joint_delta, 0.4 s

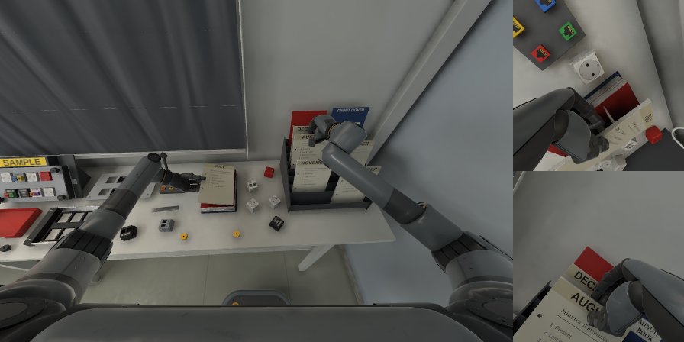R joints 24 50 -32 107 11 -51 53, 677 -230 285, 42 2 -91, 91 4 42, 16, tips 16 31 123, 25 63 124, 6 63 124, -14 63 121. L joints 25 38 -17 62 95 -76 85, 594 242 91, 10 -99 -4, -7 -4 100, 3, tips 16 -34 123, 24 -53 124, 6 -53 123, -13 -52 120. Torso joints 722. Base. Head 0 50. Camera 127 0 722, 64 0 -77, 0 -100 0

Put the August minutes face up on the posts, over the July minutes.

R553517484493629418453492t501504500i500496500m500496500r500495500 L501528449574422515600511t500505499i501492500m500492500r499492500 B500500500
